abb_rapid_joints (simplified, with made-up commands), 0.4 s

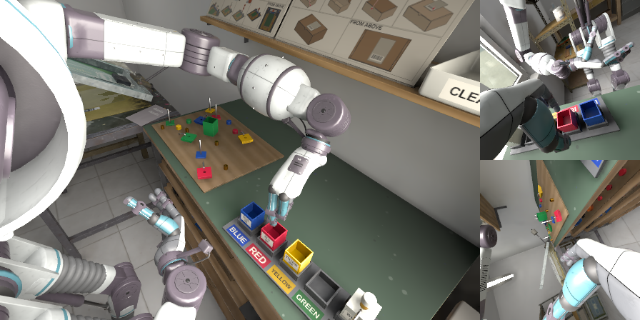R joints -6 44 -32 128 120 -39 37, 224 24 907, -29 82 49, 51 57 -64, 119, tips 21 -14 152, 30 130 154, 6 130 154. L joints 95 10 -91 91 111 -80 -83, 496 -191 906, 0 0 -100, 94 34 0, 36, tips 21 -19 153, 21 -97 155, 9 -54 93. Torso joints 494. Base. Camera 171 -463 1395, 45 63 -63, 83 -56 3
T_ROB_R: MoveAbsJ [-6.2,44.5,-32.3,128.0,120.3,-39.1,37.1], v10, fine, tool0;
T_ROB_R: g_MoveTo 119.0;
T_ROB_R: Set_thumb [21.3,-13.6,151.9];
T_ROB_R: Set_index [29.9,129.6,153.6];
T_ROB_R: Set_middle [5.8,130.3,154.5];
T_ROB_L: MoveAbsJ [95.1,9.8,-91.4,90.6,110.9,-80.0,-82.9], v10, fine, tool0;
T_ROB_L: g_MoveTo 36.4;
T_ROB_L: Set_thumb [21.0,-18.9,153.4];
T_ROB_L: Set_index [21.1,-97.2,154.8];
T_ROB_L: Set_middle [8.8,-54.2,92.6];
Set_torso [493.9];
Set_base [0.0,0.0,0.0];

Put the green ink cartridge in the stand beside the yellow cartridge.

T_ROB_R: MoveAbsJ [-6.2,44.4,-32.3,128.0,120.3,-39.1,37.1], v10, fine, tool0;
T_ROB_R: Set_thumb [21.2,-13.5,151.9];
T_ROB_R: Set_index [30.0,129.5,153.6];
T_ROB_R: Set_middle [5.7,130.2,154.5];
T_ROB_L: MoveAbsJ [94.4,28.7,-89.7,103.0,109.1,-70.8,-70.1], v400, fine, tool0;
T_ROB_L: Set_thumb [21.1,-18.2,152.9];
T_ROB_L: Set_index [20.7,-97.6,154.1];
T_ROB_L: Set_middle [8.8,-54.3,92.4];
Set_base [0.0,-0.1,0.0];
